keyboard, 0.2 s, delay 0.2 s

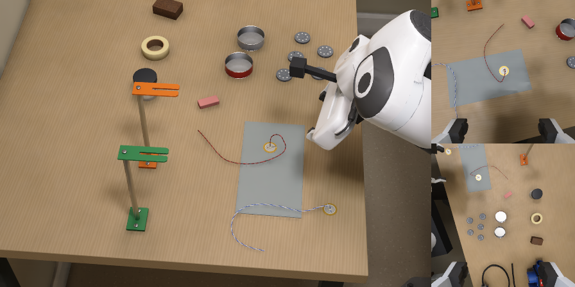R 16 733 1073, -5 99 -15, -97 -1 25, 80. L 165 964 835, -47 87 16, 32 -1 95, 80. Camera 1099, -2 78 62, 100 2 0

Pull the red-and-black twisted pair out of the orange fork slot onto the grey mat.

esc
